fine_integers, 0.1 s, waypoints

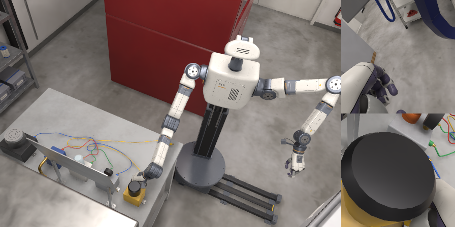R 659 -370 35, 19 14 -97, -18 -97 -17, 0, tips 16 36 105, 18 57 108, 7 45 63, -10 43 56, -22 42 51. L 414 434 233, 3 -9 -100, -96 -27 0, 14, tips 18 -27 107, 17 -68 108, 7 -44 75, -10 -40 66, -22 -39 60. Base. Camera 1370 -161 1681, -62 -8 -78, -24 97 9
65913,-36998,3461,-29566,2965,-2671,43,1555,3563,10513,1841,5677,10826,666,4534,6273,-1034,4290,5616,-2193,4159,5121,41400,43358,23345,24570,-18705,1159,1402,1755,-2672,10669,1715,-6755,10805,660,-4392,7451,-1008,-4002,6585,-2156,-3882,5970,0,0,0

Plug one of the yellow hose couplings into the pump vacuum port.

66977,-36675,3695,-29535,2812,-2882,0,2074,5810,8946,2448,3131,8816,669,4460,6253,-1048,4319,5600,-2129,4084,5139,41686,43445,23173,24588,-18641,1116,1359,1765,-2675,10668,1708,-6828,10799,660,-4404,7455,-1013,-4011,6506,-2113,-3930,5931,2,4,0
